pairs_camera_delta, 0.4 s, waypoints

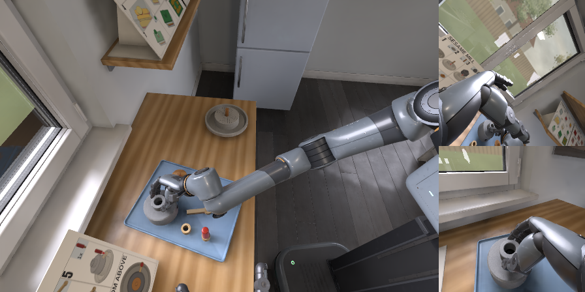R -196 180 735, -46 76 45, -58 -64 49, 40, tips 16 18 123, 26 74 125, 6 74 125, -13 40 60. L 6 200 326, -24 -80 55, 97 -18 16, 96, tips 17 13 122, 29 -106 124, 6 -107 125, -18 -107 121. Camera 1653, 1 -61 -79

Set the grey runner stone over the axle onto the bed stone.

R: position x=+5 y=-35 z=-28 rotation rx=+0.0 ry=+0.0 rz=+0.1 grip=-14 thumb thumb_x=+3 thumb_y=+31 thumb_z=-9 index index_x=-1 index_y=-17 index_z=-4 middle middle_x=+0 middle_y=-17 middle_z=-5 ring ring_x=+0 ring_y=+1 ring_z=-2 | L: position x=+0 y=+0 z=+0
